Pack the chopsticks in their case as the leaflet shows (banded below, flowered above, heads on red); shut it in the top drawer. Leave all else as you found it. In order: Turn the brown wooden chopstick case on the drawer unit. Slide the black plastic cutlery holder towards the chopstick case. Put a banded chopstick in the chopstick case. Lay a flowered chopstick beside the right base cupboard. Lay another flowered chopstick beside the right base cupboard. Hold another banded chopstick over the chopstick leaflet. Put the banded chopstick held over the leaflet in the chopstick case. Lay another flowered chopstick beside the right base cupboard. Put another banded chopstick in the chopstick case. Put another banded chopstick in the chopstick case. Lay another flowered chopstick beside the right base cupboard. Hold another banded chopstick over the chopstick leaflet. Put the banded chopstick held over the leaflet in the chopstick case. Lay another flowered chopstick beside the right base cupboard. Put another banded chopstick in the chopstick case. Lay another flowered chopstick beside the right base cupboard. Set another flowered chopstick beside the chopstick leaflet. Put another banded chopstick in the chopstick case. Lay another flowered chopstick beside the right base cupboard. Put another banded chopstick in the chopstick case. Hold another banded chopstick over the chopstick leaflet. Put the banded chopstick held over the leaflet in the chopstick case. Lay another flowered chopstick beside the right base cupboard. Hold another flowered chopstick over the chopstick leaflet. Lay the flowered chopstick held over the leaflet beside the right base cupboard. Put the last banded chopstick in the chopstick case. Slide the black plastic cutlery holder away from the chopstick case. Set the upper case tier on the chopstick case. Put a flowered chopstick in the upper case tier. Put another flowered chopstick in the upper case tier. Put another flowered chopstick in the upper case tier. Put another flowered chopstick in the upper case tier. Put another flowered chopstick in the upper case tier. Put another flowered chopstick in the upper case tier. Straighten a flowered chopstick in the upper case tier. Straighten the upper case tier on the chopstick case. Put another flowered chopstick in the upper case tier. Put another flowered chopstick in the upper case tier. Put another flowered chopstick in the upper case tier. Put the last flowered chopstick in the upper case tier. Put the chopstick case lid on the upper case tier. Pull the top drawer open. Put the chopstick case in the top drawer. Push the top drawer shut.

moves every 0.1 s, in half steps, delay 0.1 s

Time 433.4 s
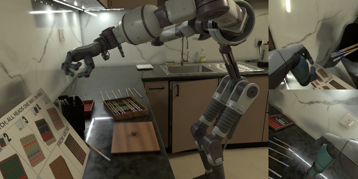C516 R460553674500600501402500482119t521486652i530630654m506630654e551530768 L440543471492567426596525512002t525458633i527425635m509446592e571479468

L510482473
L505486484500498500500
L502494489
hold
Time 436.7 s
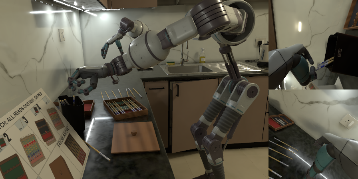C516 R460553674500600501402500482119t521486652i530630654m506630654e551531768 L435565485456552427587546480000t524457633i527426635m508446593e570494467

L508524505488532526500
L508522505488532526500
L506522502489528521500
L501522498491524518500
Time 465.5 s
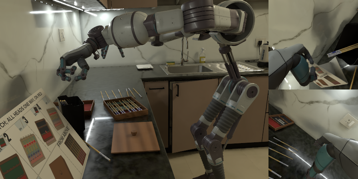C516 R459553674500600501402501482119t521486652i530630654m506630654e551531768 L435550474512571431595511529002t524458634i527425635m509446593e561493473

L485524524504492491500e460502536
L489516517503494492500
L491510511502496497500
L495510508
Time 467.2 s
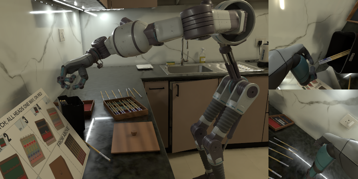C516 R460553674500600501402500482119t521486652i530630654m506630654e551531768 L431561481493571430597520511000t524456633i527427635m509446591e562499472

L500524504496534521500
L499522502499532521500
L502526501499532521500
L499524502498534522500
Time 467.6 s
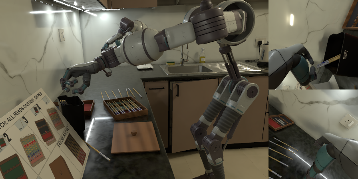C516 R460553674500600501402500482119t521486652i530630654m506630654e551531768 L429565482468567433594533489000t524457634i527426636m509446593e571503466

L498526503496534521500
L498524503497534519500
L497524501497532519500e539538485
L497526498498528518500e531538489
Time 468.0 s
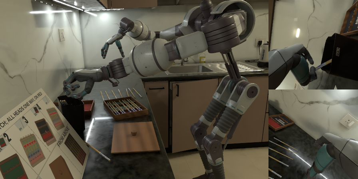C516 R460553674500600501402500482119t521486652i530630654m506630654e551531768 L428569483445559441583545467001t524457634i527426636m509446593e580510461

L493524493497522515500e519540496
L488524490499514509500e507530500
L483518486
L483518486
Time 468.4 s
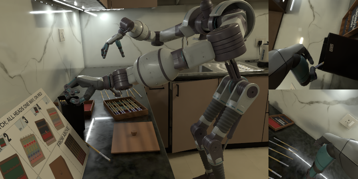C516 R460553674500600501402500482119t521486652i530630654m506630654e551531768 L426573482431552450572552455001t524457634i527426636m509446593e584517460

L484514487
L490510489
hold
hold
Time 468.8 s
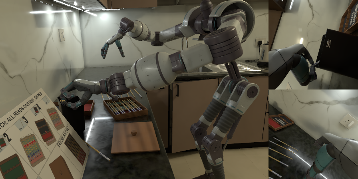C516 R460553674500600501402500482119t521486652i530630654m506630654e551531768 L422576480430552450572553454001t524457634i527426636m509446593e582520461

hold
Lt500498500i500502500
Lt500494500i500505500
hold
Lt500500499i500501499
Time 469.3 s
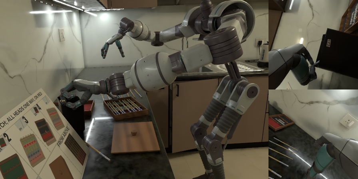C516 R460553674500600501402500482119t521486652i530630654m506630654e551531768 L422576479430552450572553454000t524454634i527429636m509446593e582520461

Lt501500498i501502498m500500499
Lt501498498i501503498m500501496
hold
Lm500500496
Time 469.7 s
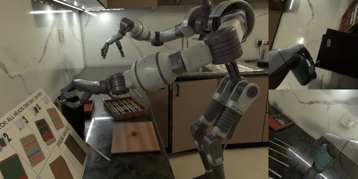C516 R460553674500600501402500482119t521486652i530630654m506630654e551531768 L422576479430552450572553454000t524454633i528430635m509446591e582520461

Lm500500496
Lt501497499i500503499m500500496
Lt500498499i500502499m500500498
Lt500499500i500501500m500500501
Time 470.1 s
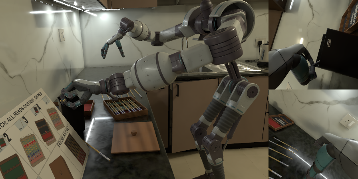C516 R460553674500600501402500482119t521486652i530630654m506630654e551531768 L422576479430552450572553454000t524454633i527430635m509447586e582520461

Lt500501500i500499500m500500503
hold
Lt500502500i500499500
Li500498500
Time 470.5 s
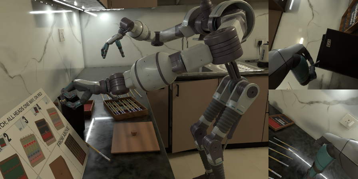C516 R460553674500600501402500482119t521486652i530630654m506630654e551531768 L422576479430552450572553454000t524455633i527429635m509447588e582520461

hold
L502500501
L503498502
hold
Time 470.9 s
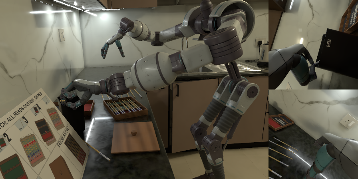C516 R460553674500600501402500482119t521486652i530630654m506630654e551531768 L423576480430552450572553454000t523456633i527427635m509447589e582520461

hold
hold
Lt501498500i500502500m500499504
Lt500495500i500505500
hold
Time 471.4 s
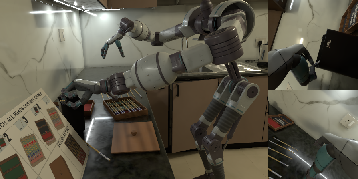C516 R460553674500600501402500482119t521486652i530630654m506630654e551531768 L423576480430552450572553454000t524455633i527428636m509446590e582520461

Lt500496500i500500499
Lt501500499i500501499
Lt501499498i500503498m500500496
Lt501500499
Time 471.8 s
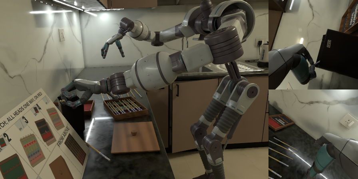C516 R460553674500600501402500482119t521486652i530630654m506630654e551531768 L423576480430552450572553454000t523452633i527430635m509446592e582519461

Li500502500
Lm500500496
hold
Lm500500497
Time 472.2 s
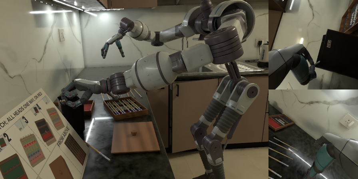C516 R460553674500600501402500482119t521486652i530630654m506630654e551531768 L423576480430552450572553454000t524453633i527431635m509445587e582519461

Lm499500500
Lt500500499i500500499m500500502
Lt500501500i500499500
hold
Lt500502500i500498500
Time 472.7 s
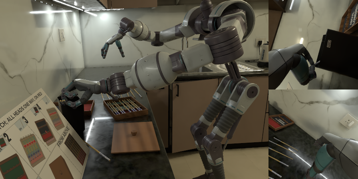C516 R460553674500600501402500482119t521486652i530630654m506630654e551531768 L423576480430552450572553454000t524453632i527431634m509446587e582519461

Lt500503500
Lt500505500i499496500
Lt500505501
Lt500502500
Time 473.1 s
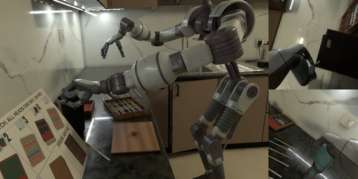C516 R460553674500600501402500482119t521486652i530630654m506630654e551531768 L423576480430552450572553454000t523456632i527428635m509445587e582520461

Lt501501501m500500503
L504496505m500500504
L510490511m500500504
L515484514
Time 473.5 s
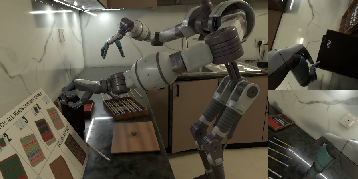C516 R460553674500600501402500482119t521486652i530630654m506630654e551531768 L423576480430552450572553454002t524458633i527426635m509446591e582519461

L518482516
L518482516m500500501
L517484518
L513488513
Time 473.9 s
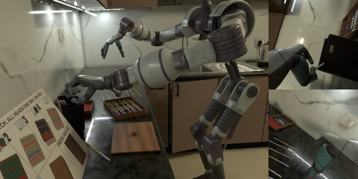C516 R460553674500600501402500482119t521486652i530630654m506630654e551531768 L427572484430552450572553454002t524458633i527426635m509446592e585517459

L506494506
hold
hold
hold
L508472488501486503500e498482499
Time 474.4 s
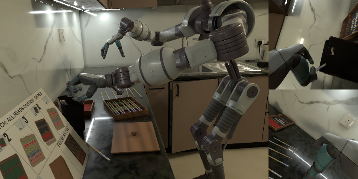C516 R460553674500600501402500482119t521486652i530630654m506630654e551531768 L428571485430552450572553454002t524458633i527426635m509446592e586516459

L515444477501470506500e499470497
L520428473501462503500
L523436472501462498500
L520438470502462494500
